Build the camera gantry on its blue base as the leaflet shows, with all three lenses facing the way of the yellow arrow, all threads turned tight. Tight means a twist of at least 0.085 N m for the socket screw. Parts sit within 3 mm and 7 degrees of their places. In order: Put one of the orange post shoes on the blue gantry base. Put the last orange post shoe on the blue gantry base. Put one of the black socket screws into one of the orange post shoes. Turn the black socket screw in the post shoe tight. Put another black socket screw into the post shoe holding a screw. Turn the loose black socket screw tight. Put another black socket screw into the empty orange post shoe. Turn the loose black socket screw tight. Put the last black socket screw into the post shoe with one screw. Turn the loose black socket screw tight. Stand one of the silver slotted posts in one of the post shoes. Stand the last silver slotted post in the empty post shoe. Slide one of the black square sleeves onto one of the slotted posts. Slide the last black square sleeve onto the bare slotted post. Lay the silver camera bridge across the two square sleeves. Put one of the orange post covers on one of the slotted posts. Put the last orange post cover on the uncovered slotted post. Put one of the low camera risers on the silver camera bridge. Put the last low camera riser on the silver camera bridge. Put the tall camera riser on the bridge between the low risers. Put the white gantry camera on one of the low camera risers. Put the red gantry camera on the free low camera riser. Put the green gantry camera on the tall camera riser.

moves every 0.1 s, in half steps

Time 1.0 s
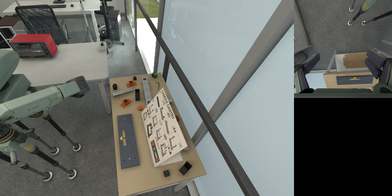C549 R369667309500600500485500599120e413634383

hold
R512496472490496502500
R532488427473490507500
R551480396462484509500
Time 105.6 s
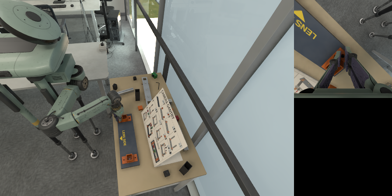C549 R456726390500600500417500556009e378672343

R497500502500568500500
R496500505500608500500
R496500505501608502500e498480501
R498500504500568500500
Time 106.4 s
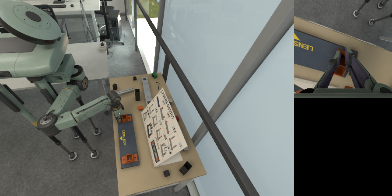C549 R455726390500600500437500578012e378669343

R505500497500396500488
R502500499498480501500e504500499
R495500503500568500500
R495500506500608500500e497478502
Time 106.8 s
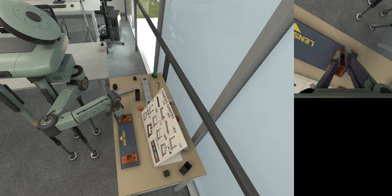C549 R455726390501600500441500581009e378670343

R496500505501604502500e502476503
R498500504500568500500
R498500501500520500510
R500500497500456500504
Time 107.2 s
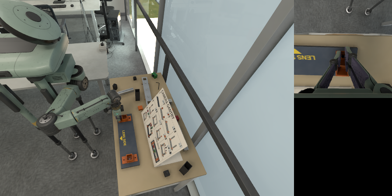C549 R455726391500600500473500596013e378667343

R502500496500406500500e502516499
R504500495500386500500
R507500495500390500500
R503500498500430500500e504508499
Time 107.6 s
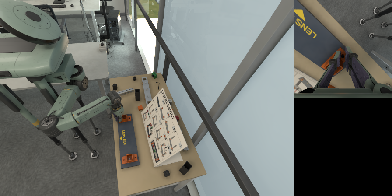C549 R456726390500600500413500549013e378672343

R502500499
R500500500500496500500
hold
hold
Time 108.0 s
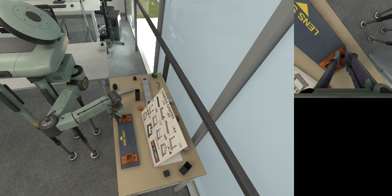C549 R456726390500600500411500545013e379672343

R498500501500550500487
R495500503500600500500e497482502
R493502505500616500500
R496500505500604500500
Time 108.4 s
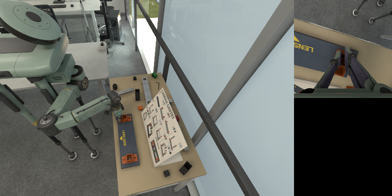C549 R455726391501600500460500591009e378669343

R498500504500568500500
R498500501501518502504
R500502497501458502500e503502500
R501502494498408501500
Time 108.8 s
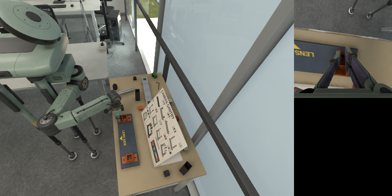C549 R455726391500600500456500590013e378668343

R503502493498384501500e503518498
R505500497500396500487
R502500499500478500500e503502500
R497500502500570500500
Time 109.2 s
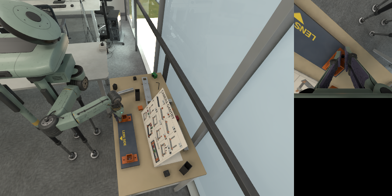C549 R455726390500600500425500566010e379671343

R495500506500608500500e496480501
R496500505500608500500e496480501
R498500504500566500500
R498498501500518500510
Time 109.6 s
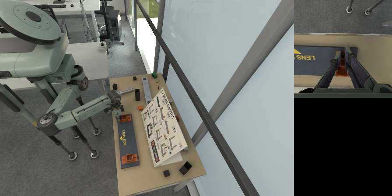C549 R455726391500600499477501597009e378668343

R500498497500458500503
R501498494500408500500e500510500
R504500495500386500500
R505500497500400500488
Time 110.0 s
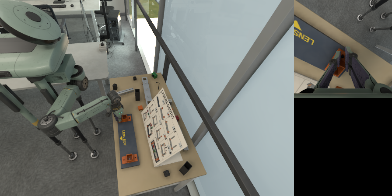C549 R455726390500600500423500563011e378670343

R502500499500480500500e503502500
R498500504500568500500
R496500505500608500500e498480501
R497500507500606500500
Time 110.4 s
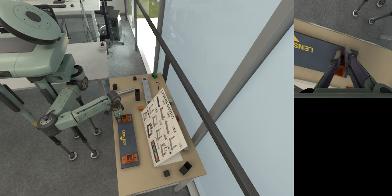C549 R455726391500600500459500591009e378669343

R498500504500570500500
R500500500500518500510
R500500497500456500503e500504500
R502498496500408500500
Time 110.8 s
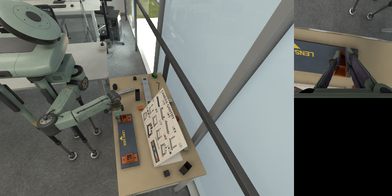C549 R455726391500600499455501589013e378668343

R504498495500386500500e502518499
R505500497500398500488
R502502499500484500500
R497502502500570500500e498486501
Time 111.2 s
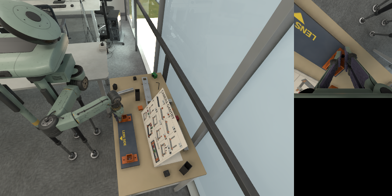C549 R455726390500600500425501566008e378672343

R496502505500610500500
R496502505500608500500e498478501
R498502504501568502500
R498502501501518502510
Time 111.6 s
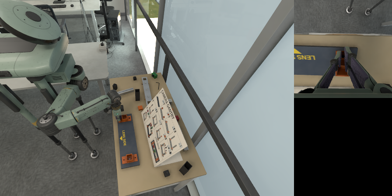C549 R455726391500600500478500597008e378667343

R500502497500458500504
R501502494500408500500e499516498
R504500495500384500500
R505500497500396500488
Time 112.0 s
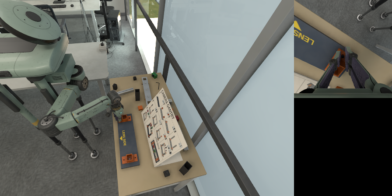C549 R455726390500600500423500564011e378671343

R502500499500478500500e503500500
R498500504500568500500
R496500505500608500500e498480501
R497500507500606500500
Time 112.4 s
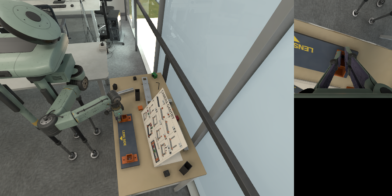C549 R455726391500600500459500591009e378669343

R498500504500568500500
R501500502500520500510
R500500497500458500504e500504500
R504500495500408500500
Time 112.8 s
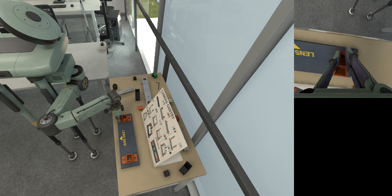C549 R455726391500600499455501589013e378668343

R504500495500384500500e502518499
R504500495500398500487
R500500497500480500500
R497500502500570500500e498486501
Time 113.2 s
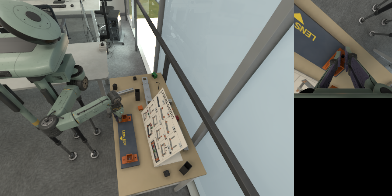C549 R455726390500600500425500566010e378672343

R496500505500608500500
R497500507500608500500e498478501
R498500504500568500500
R500500500500518500510
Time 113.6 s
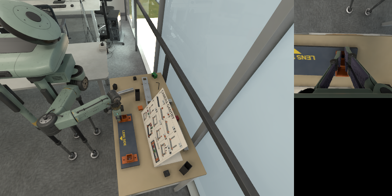C549 R455726391500600499477501597009e378668343

R500500497500458500504
R502500496500408500500e502516499
R504500495500386500500
R504500495500400500487
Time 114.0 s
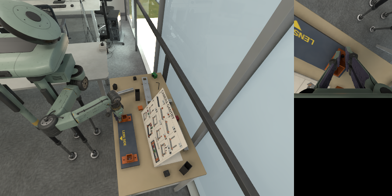C549 R455726390500600500429501571013e378671343

R502500499500480500500e503500500
R498500504500568500500
R496500505500606500500e498480501
R497500507500604500500
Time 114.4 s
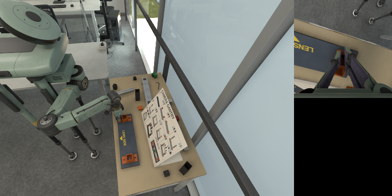C549 R455726391500600499459501591008e378669343

R498500504500568500500
R501500502500520500510
R500500497501458502504e503504500
R501502494501408502500
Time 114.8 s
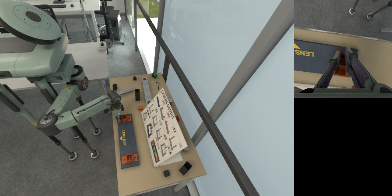C549 R455726391500600500456500590013e378668343

R504502495500386500500e502518499
R505500497500396500488
R502498499500480500500
R497498502500568500500e497488500
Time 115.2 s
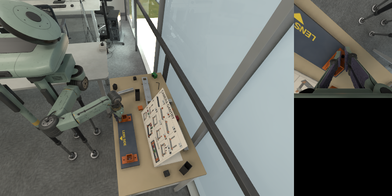C549 R455726390500600500425500566009e379672343

R496498505500608500500
R497498507500608500500e498478501
R498498504500566500500
R498498501502518499510
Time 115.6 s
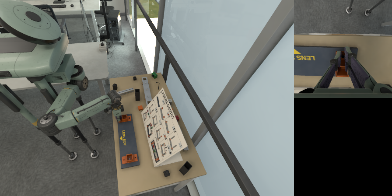C549 R455726391500600500477500597009e378668343

R500498497500456500504
R502498496500408500500e502512499
R504498495500388500500
R505498497500392500500e500516497
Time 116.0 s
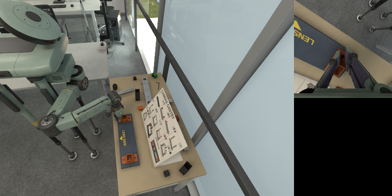C549 R455726390500600500422500563013e378671343

R503500498500430500500
R502500499500476500500
R500500500500496500500
hold
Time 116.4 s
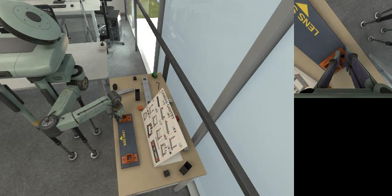C549 R456726390500600500411500545013e379672343

R500502500500508500487
R498502501500550500500
R495500503500594500500e496484501
R493500505500612500500
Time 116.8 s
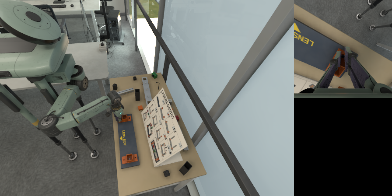C549 R455726390500600500441500581009e378671343

R496500505500606500500e496482501
R498500504500570500500
R498500501500518500510
R500500497500456500504
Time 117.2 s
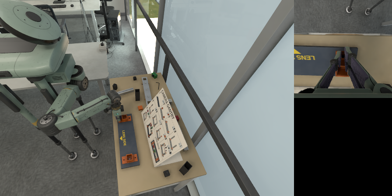C549 R455726391500600500472500596008e378668343

R501500494500408500500e502512499
R503500493500388500500
R504500495498400501495
R500500500498480501495e502498499
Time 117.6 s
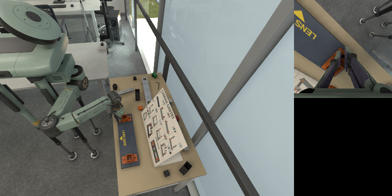C549 R455726390500600500418500557009e378672343

R497500502500568500495
R496500505500610500500e497482500
R496500505500606500500
R498500504500566500500
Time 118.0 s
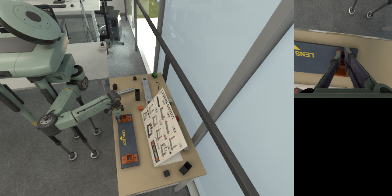C549 R455726391500600499474501596008e378669343

R498500501500520500510
R500500497500456500504e497502500
R501500494501408502500
R504502495501386502500e503518498
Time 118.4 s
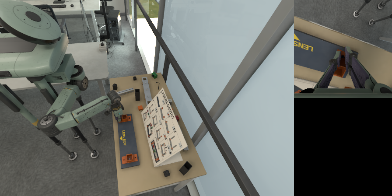C549 R455726390500600500437500578012e378670343

R505500497500398500488
R502500499499480498500
R498500504500568500500e498484501
R496500505500608500500
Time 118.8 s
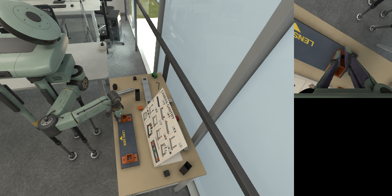C549 R455726390500600500440500580009e378671343

R497500507500608500500
R498500504500570500500
R501500502500520500510
R500500497500458500503e497500500
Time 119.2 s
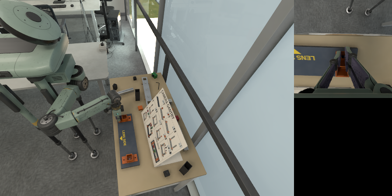C549 R455726391500600499471501596013e378669343

R504500495500408500500
R504500495500388500500
R504500495500400500488e502516499
R500500497500482500500
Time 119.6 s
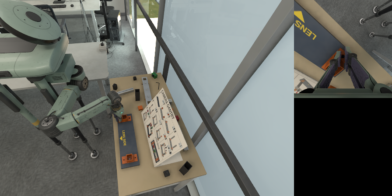C549 R455726390500600500417500555010e378672343

R497500502500568500500
R496500505500608500500e496480501
R496500505500606500500
R498498504500570500500
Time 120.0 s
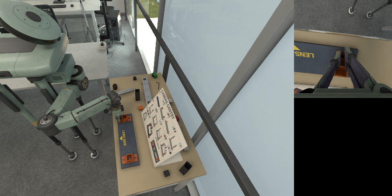C549 R455726391500600500474500596009e378669343

R500498500500520500510
R500498497500456500503e500504500
R502498496500408500500
R504500495500386500500e503516498
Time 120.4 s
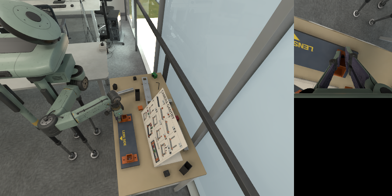C549 R455726390500600500437500577012e378670343

R504502495500396500488
R500500500500482500500
R498500504500568500500e500488500
R496500505500608500500
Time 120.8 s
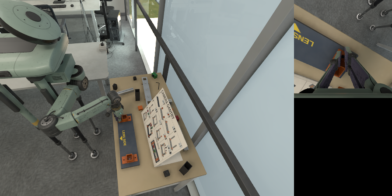C549 R455726390500600500440500580009e378671343

R497500507500606500500e498480501
R498500504500570500500
R500500500500520500510
R500500497500458500504
